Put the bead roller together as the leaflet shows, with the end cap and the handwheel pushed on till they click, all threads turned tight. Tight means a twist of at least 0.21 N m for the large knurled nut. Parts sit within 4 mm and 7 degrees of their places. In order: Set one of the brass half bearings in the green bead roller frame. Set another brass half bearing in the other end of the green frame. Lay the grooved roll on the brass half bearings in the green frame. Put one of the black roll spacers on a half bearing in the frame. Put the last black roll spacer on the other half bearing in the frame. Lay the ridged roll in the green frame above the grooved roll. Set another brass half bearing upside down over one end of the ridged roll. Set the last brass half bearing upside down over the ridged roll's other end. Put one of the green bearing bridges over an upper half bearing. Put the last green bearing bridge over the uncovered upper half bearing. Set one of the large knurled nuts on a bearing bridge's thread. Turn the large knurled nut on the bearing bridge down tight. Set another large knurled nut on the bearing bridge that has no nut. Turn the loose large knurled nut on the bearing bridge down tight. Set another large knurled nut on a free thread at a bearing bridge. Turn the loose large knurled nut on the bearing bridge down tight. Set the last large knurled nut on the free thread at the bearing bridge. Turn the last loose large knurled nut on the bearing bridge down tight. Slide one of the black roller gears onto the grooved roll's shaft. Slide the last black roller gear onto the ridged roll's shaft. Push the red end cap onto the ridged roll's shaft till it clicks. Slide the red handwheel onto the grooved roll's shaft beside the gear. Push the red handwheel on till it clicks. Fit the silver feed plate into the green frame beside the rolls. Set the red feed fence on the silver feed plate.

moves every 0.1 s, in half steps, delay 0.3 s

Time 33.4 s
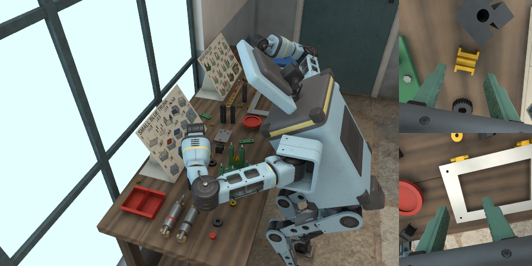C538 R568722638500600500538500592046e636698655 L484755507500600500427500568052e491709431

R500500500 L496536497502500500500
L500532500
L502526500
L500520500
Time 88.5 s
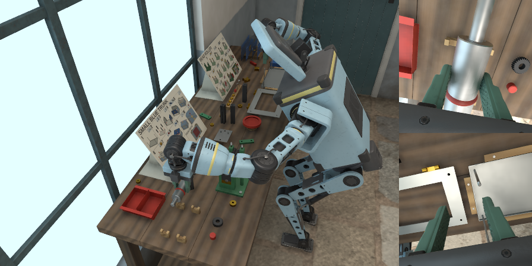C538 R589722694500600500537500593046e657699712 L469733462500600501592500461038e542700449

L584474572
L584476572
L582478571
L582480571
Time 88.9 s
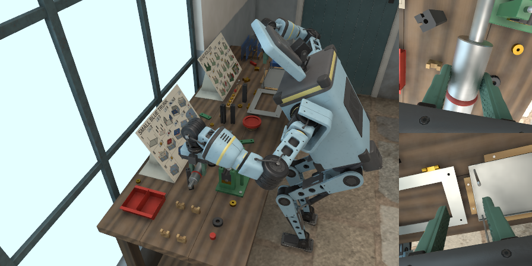C538 R589722694500600500537500593046e657699712 L488726479500600501592500462038e551702443

L584482572
L582488569500500500500
L571502561
L557518550
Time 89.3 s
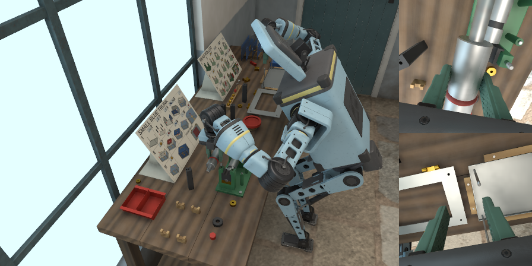C538 R589722694500600500537500593046e657699712 L504724492500600500592500462038e553703442

L533536529
L514548511
L504546503
L502536500
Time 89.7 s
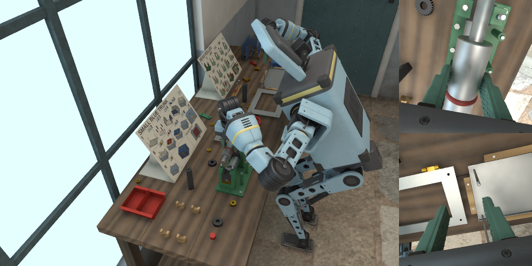C538 R589722694500600500537500593046e657699712 L520726505499600500592501461038e553703442

L500516500
hold
hold
L502492502
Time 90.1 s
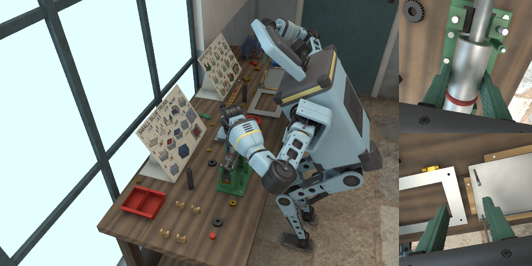C538 R589722694500600500537500593046e657699712 L521737506500600500592500462038e556705440

hold
L500496500
L500500498500502502500
L500502498
L500502500500500502500
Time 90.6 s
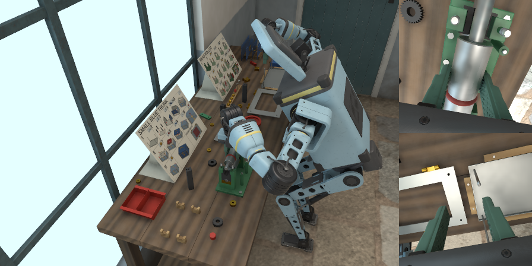C538 R589722694500600500537500593046e657699712 L520737506500600501592500462038e555705440

L500504502
L500504500
L502502500
L502502500
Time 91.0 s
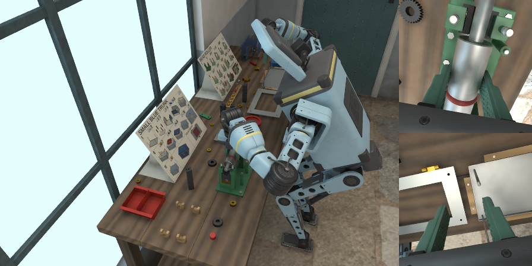C538 R589722694500600500537500593046e657699712 L520739506499600500592501461038e556705440

L502502500
L500502500
L500504500
L500504500
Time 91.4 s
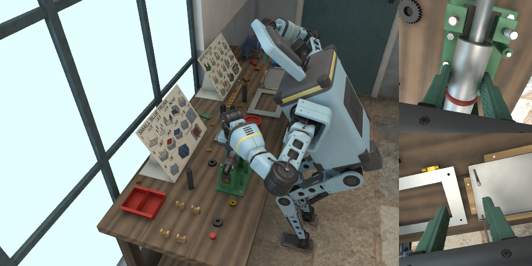C538 R589722694500600500537500593046e657699712 L520741506499600500592501461038e557706440

L502502500
L502502502
L500502502
L500498500
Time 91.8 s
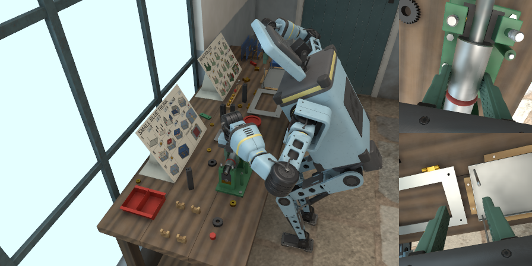C538 R589722694500600500537500593046e657699712 L520744505499600500592501461038e557706439

L500498500
L500494500
hold
hold
hold
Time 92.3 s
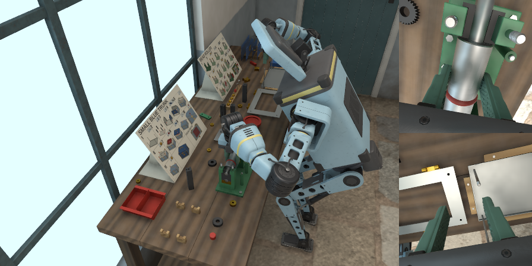C538 R589722694500600500537500593046e657699712 L520744506499600501592501461038e558706439

hold
hold
L500500500498500500515
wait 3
R499504514500506500506 L500488500
R500514541500516500500 L500462500
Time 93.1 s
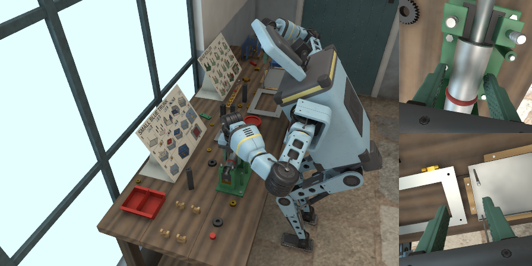C538 R589722694500600500537500593046e657699712 L520744506499600500592501461053e557706439

R500526571500530500500 L496442501500516500500
R499534596500548500500 L487434505500544500500
R498538610500564500500 L476436509500568500500
R498540614500574500500 L467444514498582498500
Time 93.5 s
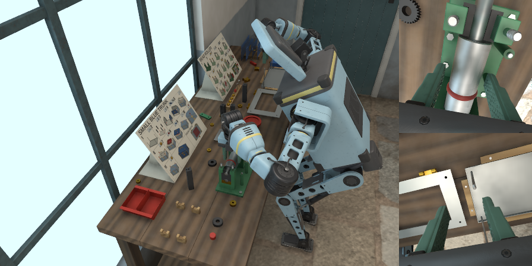C538 R589724700500600500544500590046e659700712 L520739506499600500592501460053e555705440

R497542616502580500500 L462454515498576498500
R497542616502584500500 L465464513498558500500
R497542616502582500500 L476476509500536500500
R497544616500578500500
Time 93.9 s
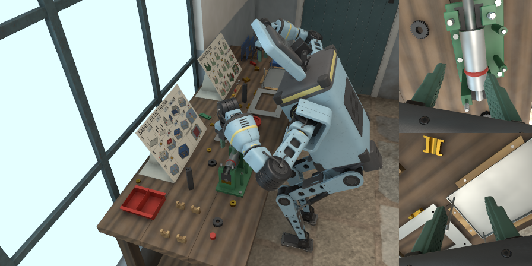C538 R589732723500600499581500559052e660703712 L515726508499600500560500420053e547701446

R499550608500572500500e464496505 Le502500500
R497558595502560500500 L500500500
R496558571504542501500
R497554536502522500500
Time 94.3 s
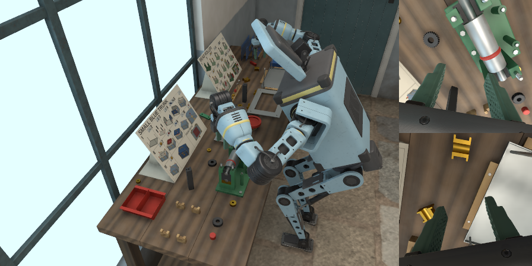C538 R589742748500600499600500503052e654703713 L511721510500600500541500409053e544700448

R498536510
R500516500502502500500
R500504500
hold
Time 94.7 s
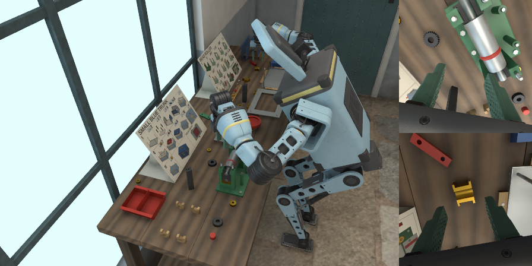C538 R589753760500600500597499477052e650704713 L510721510500600500541500409053e544700448

hold
R496518497
R495536495500498502500
R497544495
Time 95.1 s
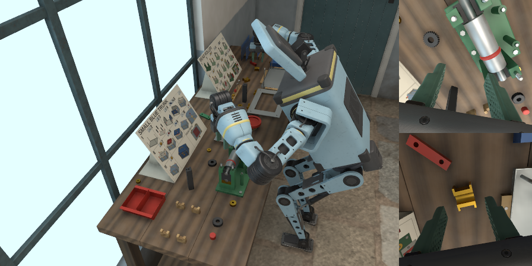C538 R589755760500600500597500476052e650705713 L510721510500600500541500409053e544700448

R498540498
R498536498
R498530500
R500516500
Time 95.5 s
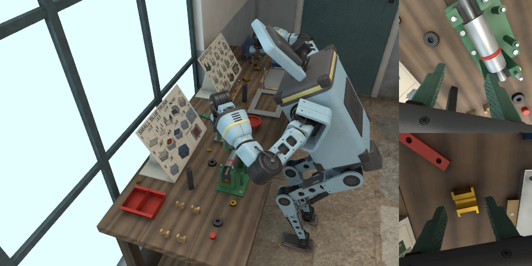C538 R588762759500600500597500477052e650706713 L510721510500600500541500409053e544700448

R500504500
hold
R500500500500498500468
hold
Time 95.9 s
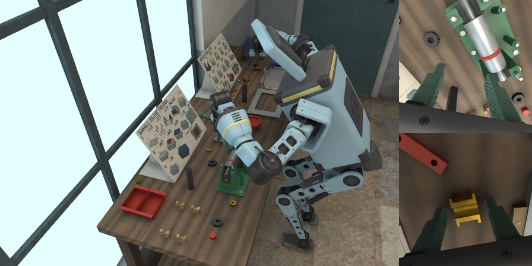C538 R588767759500600500597501477052e650708713 L510721510500600500541500409053e544700448

hold
hold
hold
hold
hold
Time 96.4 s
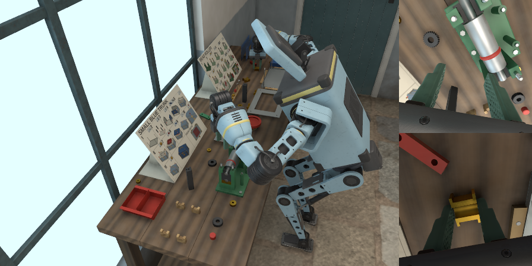C538 R588767759500600500598501478032e650708713 L510721510500600500541500409053e544700448

hold
R499470496498502500500
R495440487494502501500
R478424455487504502500
R463426421482506500500
R451432396474508499500e481482502
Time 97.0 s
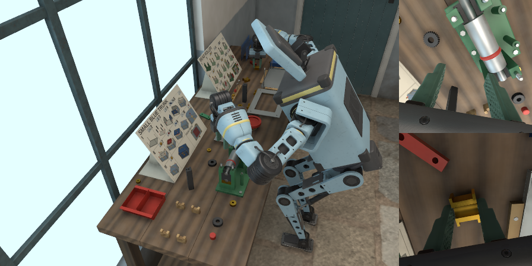C538 R588763758499600499597500477032e650708713 L510721510500600500541500409053e544700448

R445440385469508500500e473484501
R445446379465510499500e469488502
R445446377462510498500e465490501
R443446376460510498500e461490500
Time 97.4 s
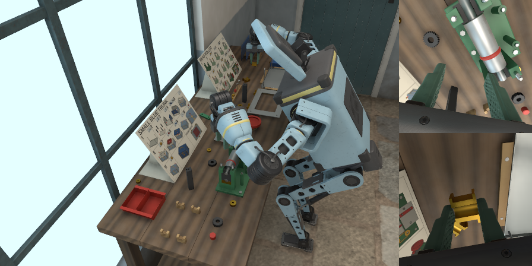C538 R579748741499599484596497473032e648704713 L510721510500600500541500409053e544700448

R443444376458512496500e459492500
R443444376454512495500e457496500
R443442376452512495500e458498498
R443440378453512493500e456498495
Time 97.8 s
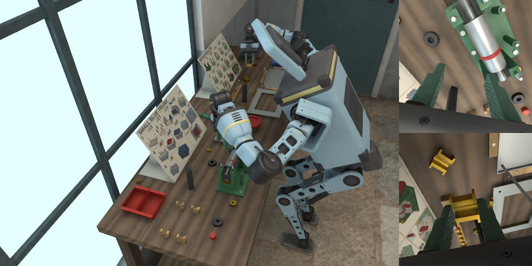C538 R566735712497589455593486467032e639701713 L510721510500600500541500409053e544700448

R443440378451510492500e456500493 L499496504502502500500
R443440378451510490500 L498478528508510500500
R443440378451510490500 L496454558520522500500
R444440381449508490500 L493430586536536503500e472476527
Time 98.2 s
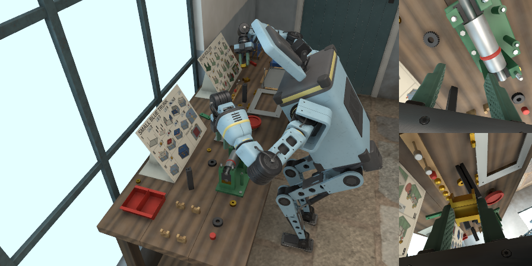C538 R554723686496569428589470467032e630701712 L510721510499600500541501409053e544700448

R444438381449508488500 L493416605549548508500e474472529
R442436382451506488500 L494410611556556515500
R442436382451506488500 L493412609561558520500
R442438384454504487500e442514476 L493412605564556527500
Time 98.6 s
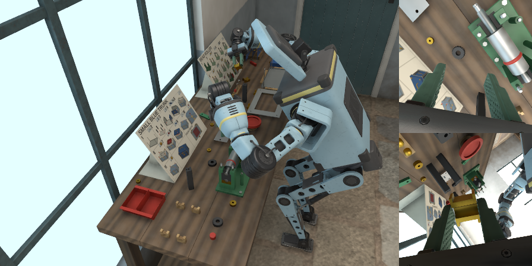C538 R542710660495540408585453475032e620703710 L509707527500597525516524404053e538695454

R443438387456502487500e436512471 L494412603565554533500
R443438387457502489500 L493408605565548540500
R443440387458502487500 L491406606565542544500e476502528
R443440389462500488500 L491408604558534544500e470502537
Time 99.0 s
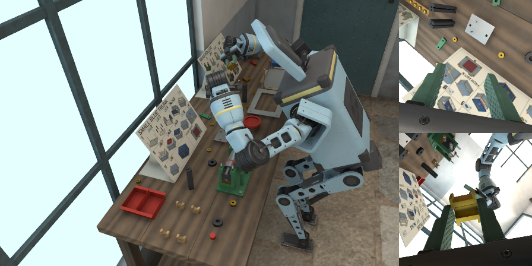C538 R531698639495512401580441489032e610706706 L509690547502580560476559423053e534694458

R442442391465500491500 L493418596549524540500e467504544
R445446395469500492500 L496454573535514529500e475510534
R450450404475500493500 L498488551523508519500e486512518
R459460420481500494500 L498514538513504509500
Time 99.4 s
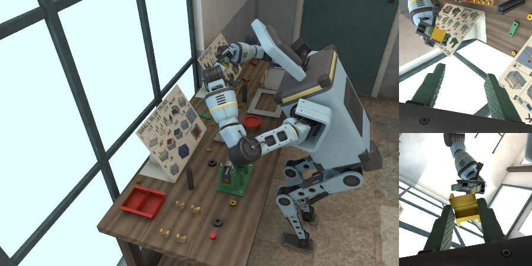C538 R518684612496481402575434509032e590710694 L507669572504544590435569469053e526695468

R467470440487500495500 L501522535
R480486467492500498500 L501516525
hold
L502502500
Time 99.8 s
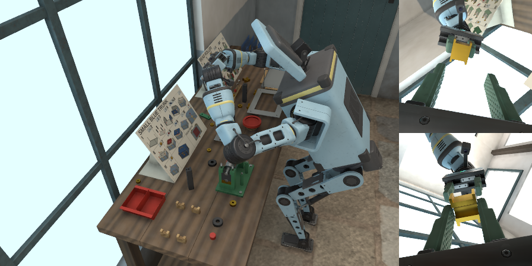C538 R509675594495467406572433520032e578711681 L507669581504535594428566479053e524697471

R500498500
hold
hold
L503500515500500502500
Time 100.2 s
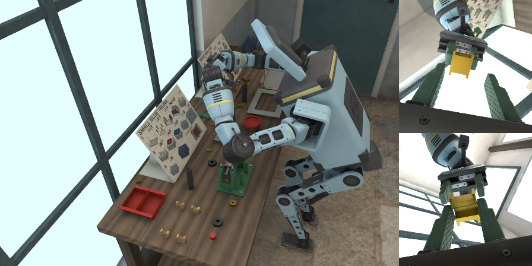C538 R508674593496466406572434521032e577711679 L507670582504535594428566479053e523697472

L506500530501500504500
L505504534
L504506529
L501506525
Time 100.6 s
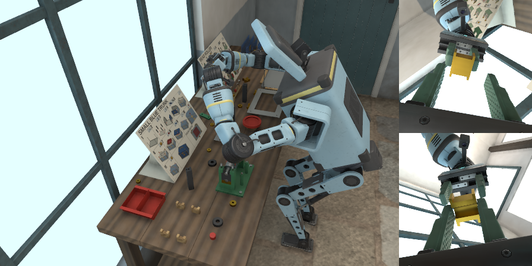C538 R508674593496466406572434521032e576711679 L508670584504535594428566479053e523697473

L502506521
L500504512
hold
L500500500
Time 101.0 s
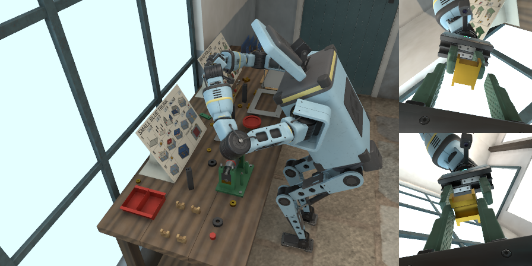C538 R508674593496466406572434521032e576711679 L508671591504534594427565479053e521697477

L500500500500500502466
hold
L502500500500500500500
hold
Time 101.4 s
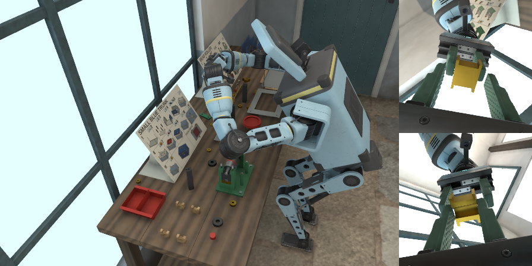C538 R508674593496466406572434521032e576711679 L508671592503534594427565479051e520697478

hold
L500500500
hold
hold
R500500500500500498518
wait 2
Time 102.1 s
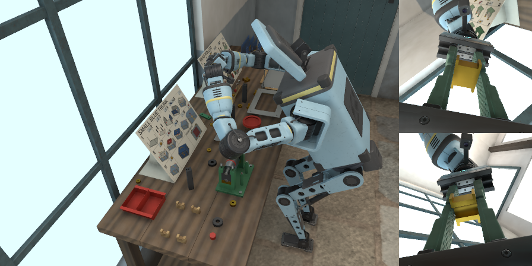C538 R508674593496466406572434521032e576711679 L508671592503534594427565479032e520697478

hold
R501506515 L499490494
R502514541 L499476484498500500500
R503512556 L504478470492498498500
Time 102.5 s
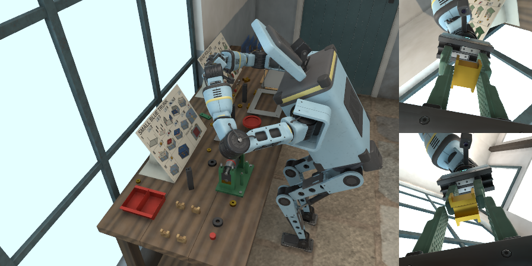C538 R508674593495466406572433521050e577711679 L508672592503535594427565479032e520697478

R504500554502502502500 L510496459489498496500
R515494546507502505500 L516524442479496494500e522494462
R532498543515502507500 L522556419467494491500e533494445
R552514555526504513500 L529576404456492487500
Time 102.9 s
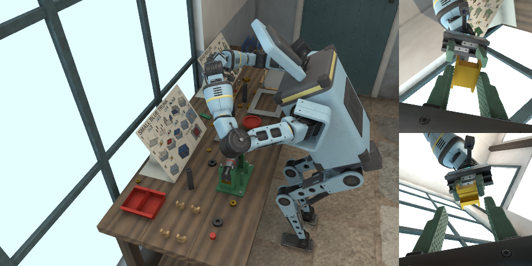C538 R508676603495466406572433520050e580712684 L509669586503539592428565475032e522695476

R571532571538504522500 L533586396448490485500
R584550582549502528500 L531590394442486486500
R585556586559500532500 L530590392437484487500
R585558586564496535500 L530588390435482489500
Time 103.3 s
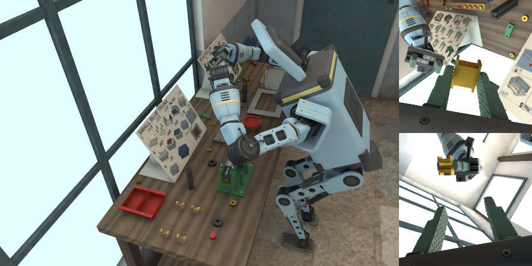C538 R519679615495484401579439506050e592707695 L515684566502565576435559452032e529694464

R582558588566492536500 L530588390436480491500
R580558587569488534500 L530586390440480494500e526506471
R578556587571482535500 L530586392446482495500e533510466
R578554589569476532500 L525586405454484497500
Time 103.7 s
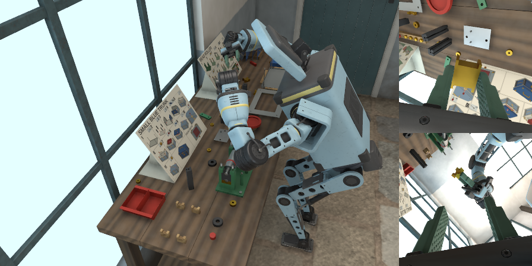C538 R535689632495522403590459486050e606700704 L520701546500589545446538425032e533694459

R578554591570474528500 L521588425462486498500
R579552595571470524500 L514578452474492499500
R580550598569466520500 L506558479
R582550600566464515500e567498509 L501538496
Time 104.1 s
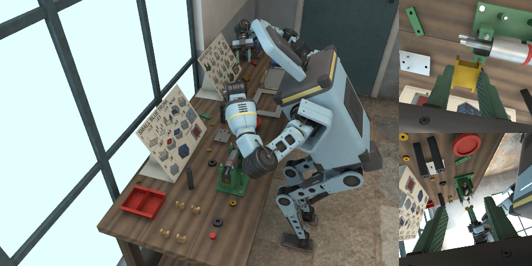C538 R554703653496570429599494488050e625693710 L526722523499600506460505409032e541698450

R584548600563466513500e572506508 L500516502
R584546600558468507500e572516506 L500504502
R581542596550470504500e575522503
R567536581539476500500e567520499 L500500500
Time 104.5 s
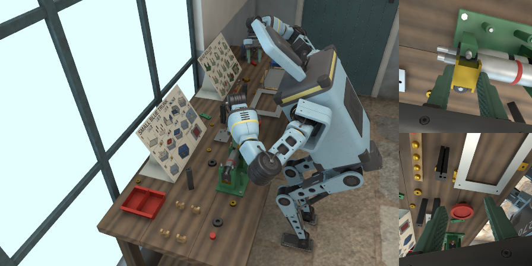C538 R570712672498593464599506510050e636693712 L527731520499600501461501408032e543701448

R551526559525484499500
R530514535515492499500
R511506515
R502502502
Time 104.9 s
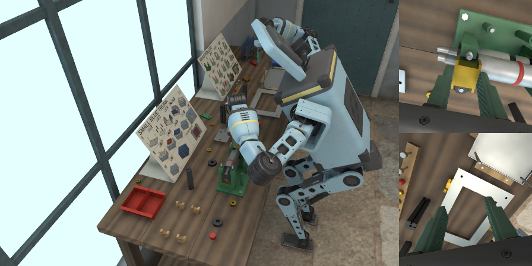C538 R587721692499600497595501532050e655698712 L527731520499600501461501408032e544701448

hold
hold
L500502500
L500506500
L500508500
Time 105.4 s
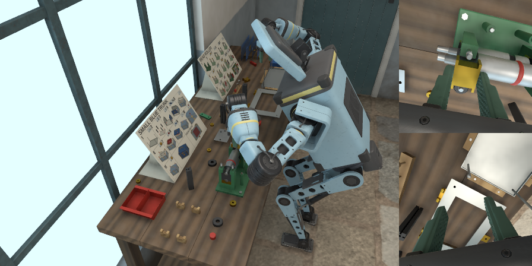C538 R589722694500600500595500532050e656699712 L527731520499600501461501408032e544701448

L502508500
L502508500
L500510500
L500510500
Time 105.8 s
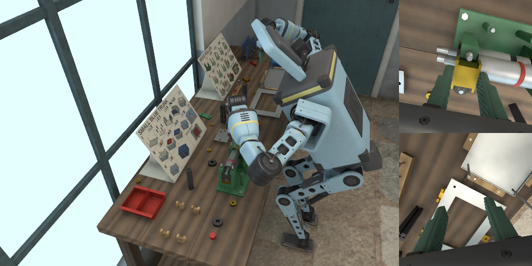C538 R589722694500600500595500532050e656699712 L527733520499600501461501408032e544702448

L500510500
L500510500
L500510500
L500508500498500500500
